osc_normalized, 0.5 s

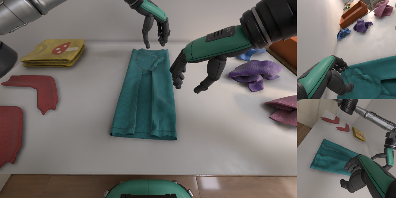R 433 -102 886, 0 0 -100, 41 91 0, 31, tips 15 24 124, 21 69 125, 4 70 126, -13 69 122, -27 72 109. L 664 -28 879, 0 -1 -100, -35 94 -1, 46, tips 15 -16 124, 21 -77 126, 4 -77 125, -12 -78 121, -27 -80 109. Base. Head 0 32. Camera 247 0 1084, 59 0 -81, 0 -100 0

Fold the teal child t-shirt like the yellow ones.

[0.388, -0.293, 0.015, 0.004, 0.005, -0.321, 0.36, 0.000, 0.000, 0.000, 0.000, 0.000, 0.000, 0.000, 0.000, 0.000, 0.000, 0.000, 0.000, 0.000, 0.000, 0.000, 0.115, 0.251, 0.009, -0.005, -0.002, 0.271, 0.05, 0.000, 0.000, 0.000, 0.000, 0.000, 0.000, 0.000, 0.000, 0.000, 0.000, 0.000, 0.000, 0.000, 0.000, 0.000, 0.000, 0.000, 0.000, 0.000, 0.000]
